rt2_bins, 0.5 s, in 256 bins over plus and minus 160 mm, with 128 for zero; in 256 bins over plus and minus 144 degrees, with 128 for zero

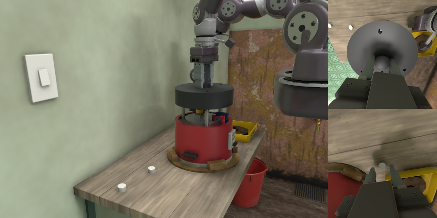R 473 -173 49, -1 0 -100, 0 -100 0, 41. L 379 8 267, 1 -1 -100, -24 -97 0, 43. Base. Camera 59 804 402, 50 -83 -25, -86 -51 -3

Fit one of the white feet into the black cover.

0 128 128 104 128 128 128 143 128 128 93 128 128 128 167 128 128 128
